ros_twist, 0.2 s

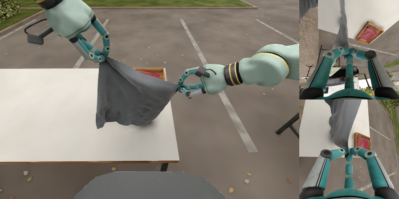R 488 -112 1078, 41 69 -60, 91 -35 22, 1, tips 0 -10 145, 6 5 144, -6 4 144. L 475 136 1205, 28 -31 -91, 58 81 -10, 0, tips 0 8 145, 7 -3 145, -8 -3 145. Base. Head 0 45. Camera 107 0 1397, 71 0 -71, 0 -100 0

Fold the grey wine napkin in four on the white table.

right_twist: {linear: {x: -0.033, y: -0.031, z: 0.064}, angular: {x: -0.36, y: -0.04, z: 0.09}}
right_gripper: {position: 0.000}
right_thumb: {thumb_x: 0.000, thumb_y: 0.000, thumb_z: 0.000}
right_index: {index_x: 0.000, index_y: 0.000, index_z: 0.000}
right_middle: {middle_x: 0.000, middle_y: 0.000, middle_z: 0.000}
left_twist: {linear: {x: -0.032, y: 0.009, z: -0.011}, angular: {x: -0.15, y: 0.03, z: -0.03}}
left_gripper: {position: 0.000}
left_thumb: {thumb_x: 0.000, thumb_y: 0.000, thumb_z: 0.000}
left_index: {index_x: 0.000, index_y: 0.000, index_z: 0.000}
left_middle: {middle_x: 0.000, middle_y: 0.000, middle_z: 0.000}
cmd_vel: {linear: {x: 0.000, y: 0.000}, angular: {z: 0.00}}
head: {pan: 0.00, tilt: 0.00}
